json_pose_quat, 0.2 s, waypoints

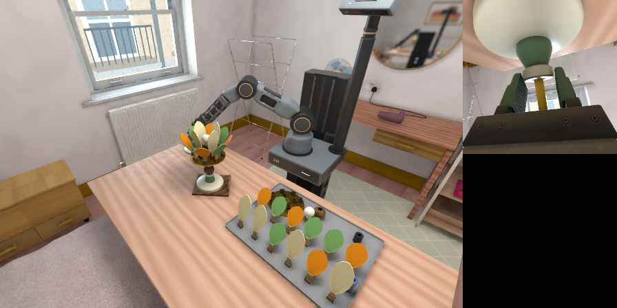R 322 -581 884, -11 -64 -76, 97 -22 4, 44. Base. Camera 1068 467 1573, -61 -58 -54, -69 73 -1
{"arm": {"position": [0.322, -0.581, 0.884], "rotation": [0.232, 0.737, 0.579, -0.260], "gripper": 0.044}, "base": [0.000, 0.000, 0.000]}

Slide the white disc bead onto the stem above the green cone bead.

{"arm": {"position": [0.323, -0.581, 0.883], "gripper": 0.057}}
